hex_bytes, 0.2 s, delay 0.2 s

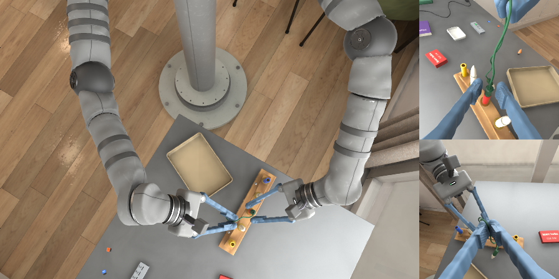R 43 797 -49, 77 62 -17, -22 0 -98, 1. L 115 902 -30, -75 61 -25, -32 0 95, 25. Camera 1826, -1 98 20, 100 1 0

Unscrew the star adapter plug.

800800800800800800FFF8008007FF800800800FFA
